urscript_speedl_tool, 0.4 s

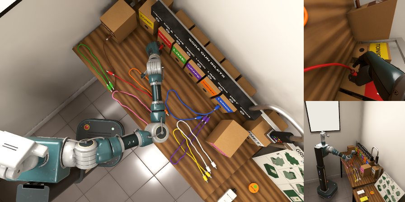R 45 1284 412, 50 78 39, -61 0 79, 14, tips 16 26 124, 16 67 125, 6 44 70, -10 41 62, -22 39 56. Base. Camera 1338, 1 100 9, 100 -1 0

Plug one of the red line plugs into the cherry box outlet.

speedl(in_tool([0.001, -0.003, -0.001, 0.00, 0.00, 0.00]), a=5)
rq_move(231)
set_thumb([-0.001, 0.012, -0.002])
set_index([0.001, -0.012, 0.000])
set_middle([0.000, -0.001, 0.006])
set_ring([0.000, 0.000, 0.007])
set_little([0.000, 0.000, 0.004])
set_base([0.000, 0.000, 0.000])
